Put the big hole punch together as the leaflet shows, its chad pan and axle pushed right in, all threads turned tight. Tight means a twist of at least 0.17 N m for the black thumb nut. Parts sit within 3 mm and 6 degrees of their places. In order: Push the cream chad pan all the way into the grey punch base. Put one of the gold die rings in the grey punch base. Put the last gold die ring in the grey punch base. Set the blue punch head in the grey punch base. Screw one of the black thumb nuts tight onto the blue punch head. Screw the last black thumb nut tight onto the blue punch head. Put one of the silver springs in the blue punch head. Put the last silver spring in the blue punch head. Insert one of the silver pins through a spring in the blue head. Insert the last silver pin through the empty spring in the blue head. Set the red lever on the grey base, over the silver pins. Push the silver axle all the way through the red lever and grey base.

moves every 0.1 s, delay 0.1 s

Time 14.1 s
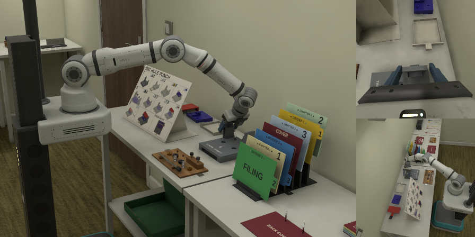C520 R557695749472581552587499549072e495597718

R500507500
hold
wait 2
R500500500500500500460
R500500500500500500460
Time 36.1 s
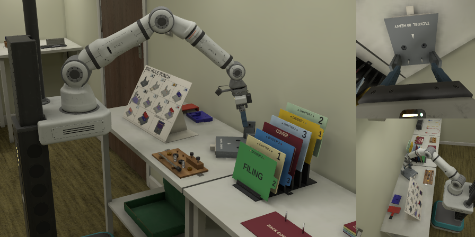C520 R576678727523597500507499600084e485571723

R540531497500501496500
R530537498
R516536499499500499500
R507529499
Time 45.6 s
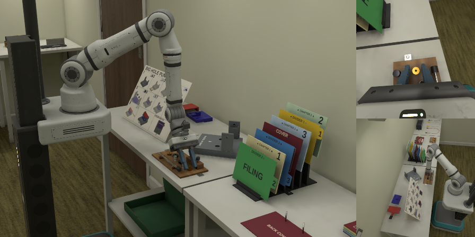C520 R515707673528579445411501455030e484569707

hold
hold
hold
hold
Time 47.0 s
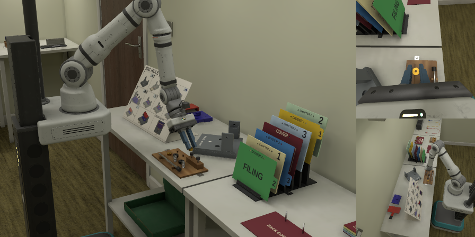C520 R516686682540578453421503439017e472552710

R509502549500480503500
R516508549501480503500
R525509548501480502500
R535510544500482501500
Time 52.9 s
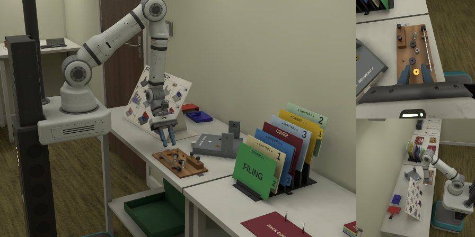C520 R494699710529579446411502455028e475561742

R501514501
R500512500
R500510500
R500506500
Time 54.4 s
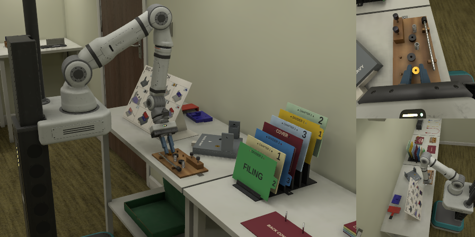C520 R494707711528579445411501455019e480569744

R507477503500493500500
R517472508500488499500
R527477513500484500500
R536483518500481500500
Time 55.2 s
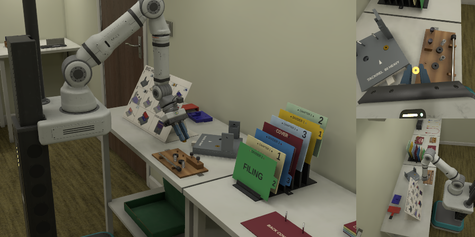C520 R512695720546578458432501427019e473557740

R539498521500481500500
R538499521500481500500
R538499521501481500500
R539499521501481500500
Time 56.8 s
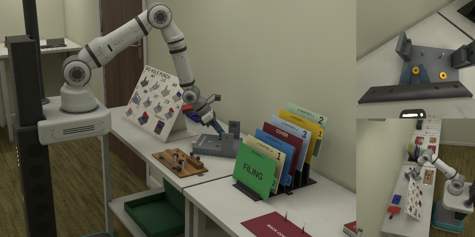C520 R553697741563578497494500400019e481566735

R500505500
R500511500
R500512500
R500508500
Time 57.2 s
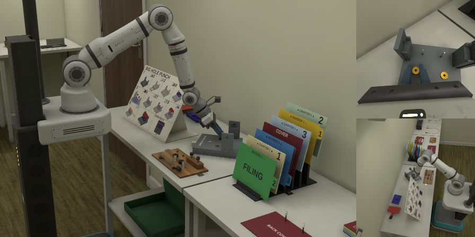C520 R553700741563578497494500400019e482568735

R500503500
R500502500500500501500
hold
hold
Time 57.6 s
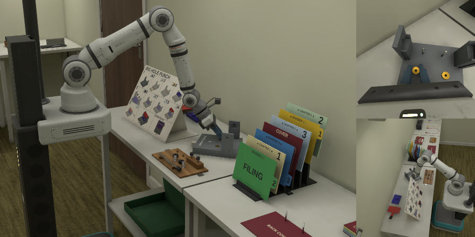C520 R553701741562578497494500400018e483569736

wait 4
R501501500
R501501501
R500501501
R499500500
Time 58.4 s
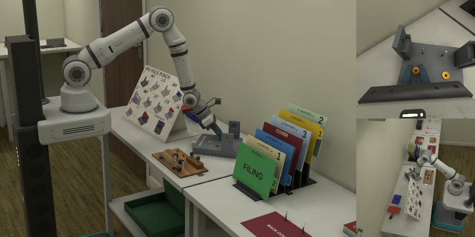C520 R553701741562578497494500400018e483570736

hold
R500500499
hold
R501500499
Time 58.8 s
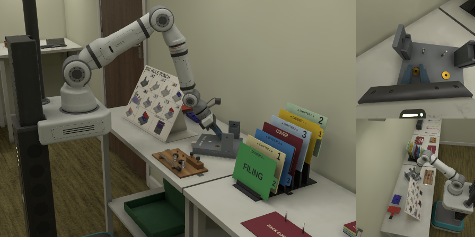C520 R553701741562578497494500400017e483570736

hold
R501499500
R501499501
hold
R500500500
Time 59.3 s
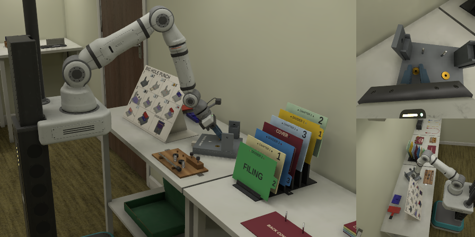C520 R553701741562578497494500400017e483570736

hold
hold
hold
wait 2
R500500500499500500510
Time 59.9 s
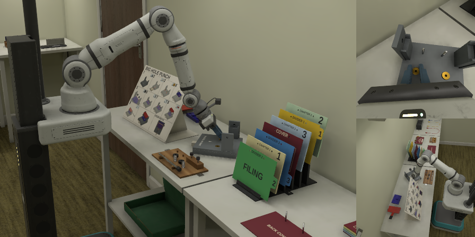C520 R553701741562578497494500400017e483570736

R500500500499500500508
hold
hold
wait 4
R500481500497501499500
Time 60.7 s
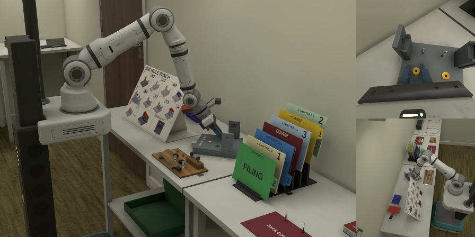C520 R553701741562578496494500400025e483570736

R500461499494501497500
R501445501492502496500
R500442503491502497500
R501441507492502498500
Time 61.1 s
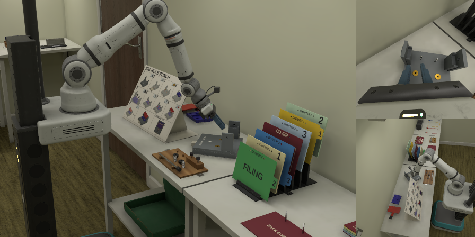C520 R553686741565575488492492401025e477561737

R501442512493502498503
R501446520495501499500
R500452530497499501500
R500466542498497503500
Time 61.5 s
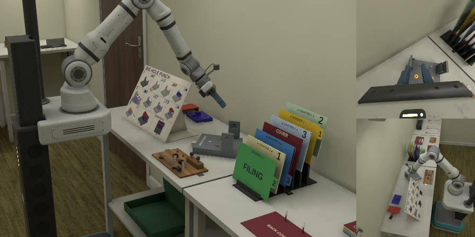C520 R553661749566573481490483402028e461545741

R499481551499495506500
R498497558500494509500
R496507560501493510500
R491513560502492511503
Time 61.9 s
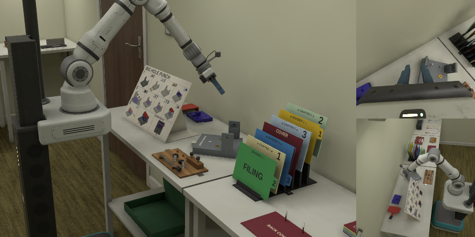C520 R553656768560578485498482402028e458545747

R488514559503491512500
R484513559505490513500
R481513558507489513500
R476513557508488513500
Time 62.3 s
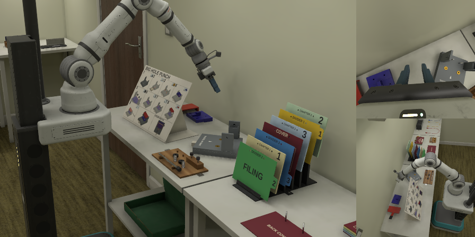C520 R548662793548588496513488402031e460551756

R474513556508487512500
R472515554507488510500
R472520551505489507500
R474530544501490505500
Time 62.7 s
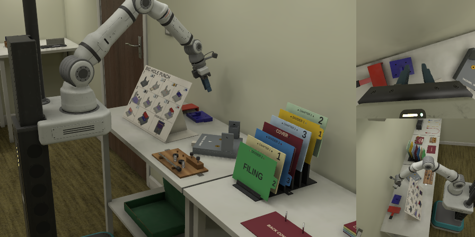C520 R536669818532594512532501405031e460557766

R479538537499492504500
R484547527498495504500
R489551518497497503500
R494546508497498503500
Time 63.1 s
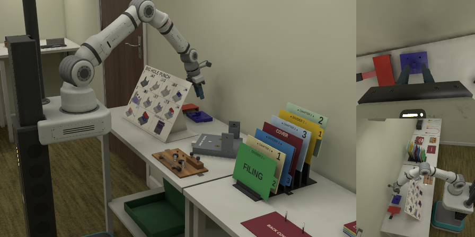C520 R530684829527596513540501408031e461566774

R497534503
R499518499
hold
hold
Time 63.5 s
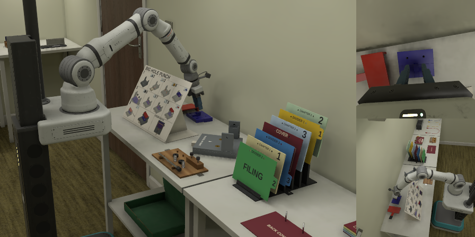C520 R529696831525596511541500409031e465576779

R500499500
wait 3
R500507500
R500515500
R500517499
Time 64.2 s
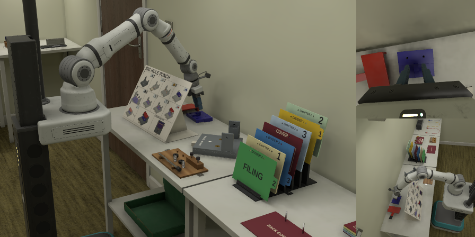C520 R529697831525596511541500409031e465577779

R500513499
R500510499
R500510500
R500507500
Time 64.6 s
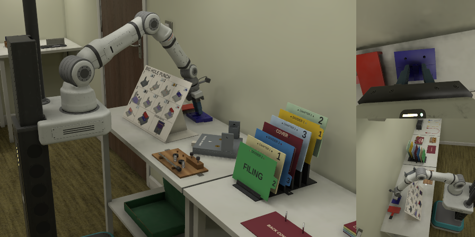C520 R529703831525596511541500409031e466581780

hold
hold
hold
hold
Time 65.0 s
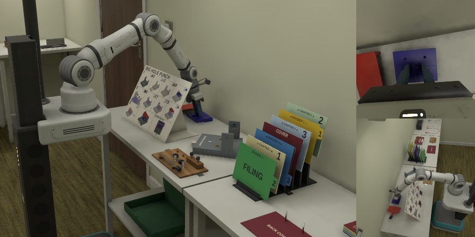C520 R529704831525596511541500409031e467582780

R500500500500500500476
hold
hold
hold
hold
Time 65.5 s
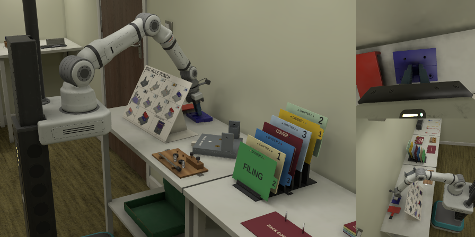C520 R529705831525596511541500409016e467582780

hold
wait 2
R500484500501500499500
R501468499
R505450495503502497500
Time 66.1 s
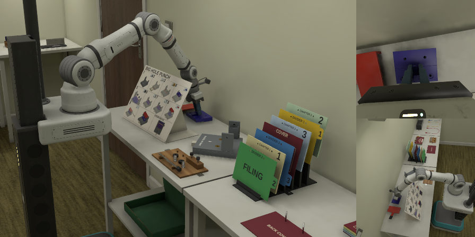C520 R529702831525596512541500409016e466581780

R507442488503503496500
R512443479503505496500
R516450470503507497500
R521463460502509498500
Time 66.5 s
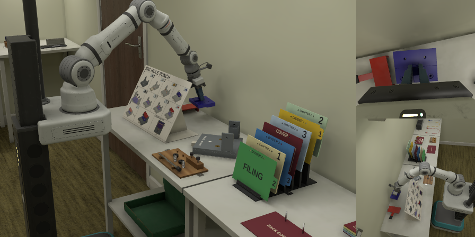C520 R533681825530594514536502407016e462566773

R524473453501510498500
R525483449500510499500
R526489447500511500500
R524493445500511500500
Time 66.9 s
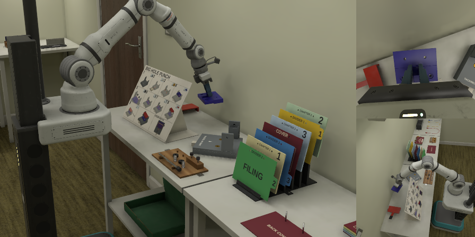C520 R542671805533594511523503403016e463557762

R522494444500511500500
R518493443500511500500
R515493442500512500500
R512493441500512500500
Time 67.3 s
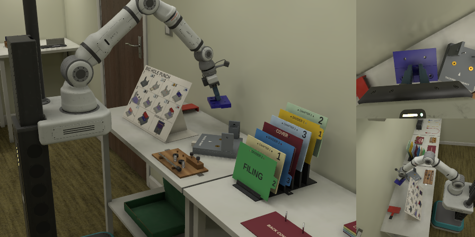C520 R551669782534594505507503400016e467554751

R510493441500512501500
R507493441500511501500
R504494441499511501500
R502497440499512501500
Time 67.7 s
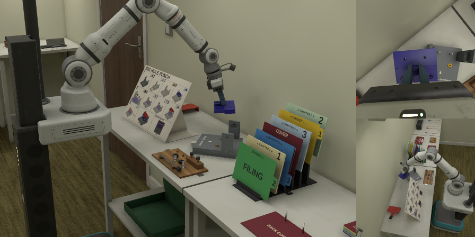C520 R554668758533594500491503400016e468551740

R502501441499512501500
R501512445499511502500
R500522452499509503500
R499528469499506504500
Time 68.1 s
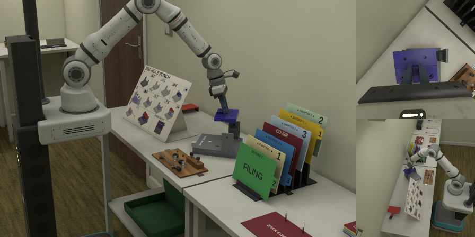C520 R555671735530595494475502403016e470551729

R499526486500503503500
R499516497
hold
hold
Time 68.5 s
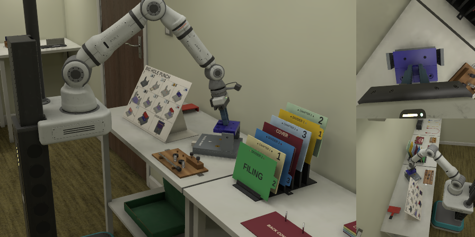C520 R555680729526596493471501404016e476557726

hold
hold
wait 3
R500506500
R500514500
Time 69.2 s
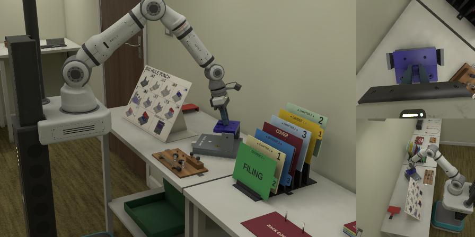C520 R555680729526596493471501404016e476557726

R500518500499501500500
R500515500
R499510500
R499506500
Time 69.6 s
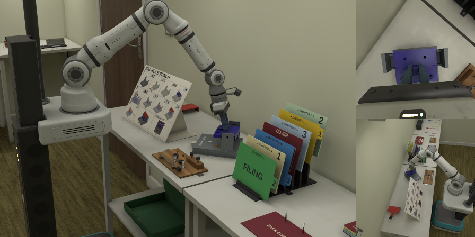C520 R555687729526596492471500404016e479561727

R500504500
R499503500
hold
hold
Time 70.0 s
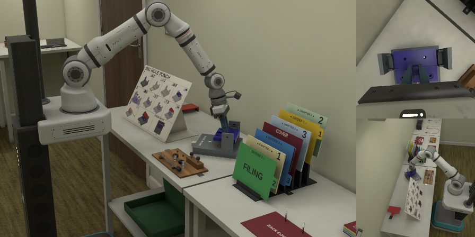C520 R555690729526596492471500404016e480563727

R500498500
R500498500
hold
hold
